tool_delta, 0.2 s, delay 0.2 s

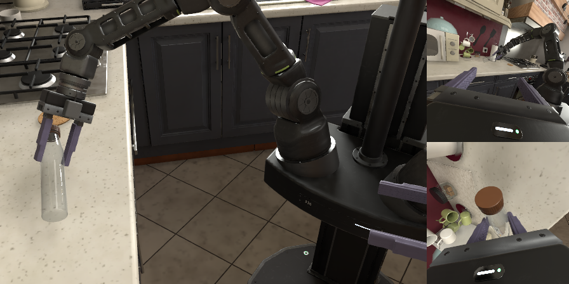R -365 601 740, -29 78 -56, 74 55 38, 50. L 273 513 487, -91 7 41, 41 0 91, 110. Camera 721, 0 60 80, 100 1 0

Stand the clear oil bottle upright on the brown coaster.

R578496438504522475490
